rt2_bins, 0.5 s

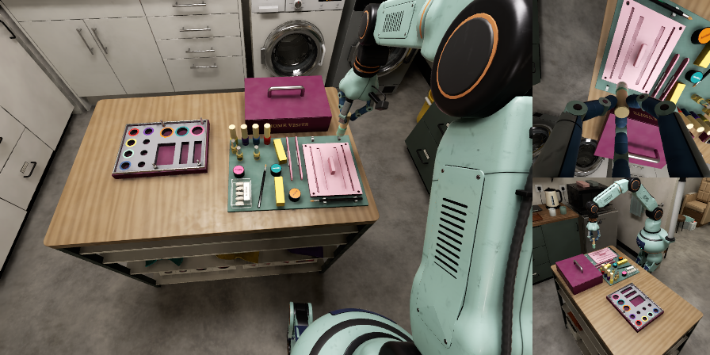R 587 51 178, 0 0 -100, 0 100 0, 16, tips 0 -15 146, 14 8 146, -14 8 146. Base. Head 7 59. Camera 37 218 701, 52 6 -85, 12 -99 0

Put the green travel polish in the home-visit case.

0 128 128 128 128 128 128 254 128 128 128 128 128 128 128 128 128 116 182 121 128 128
